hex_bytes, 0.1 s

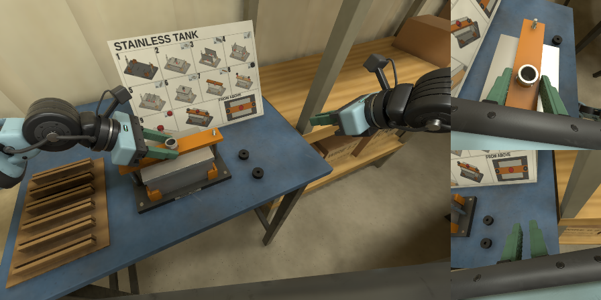R 224 315 361, -42 68 60, 82 0 58, 13. L -133 350 305, 70 64 32, 42 0 -91, 44. Base. Head -5 50. Camera 465, 0 77 64, 100 0 0

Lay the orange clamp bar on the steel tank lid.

800800800800800800E2A7F68008077FD7F97FC753800800800800800
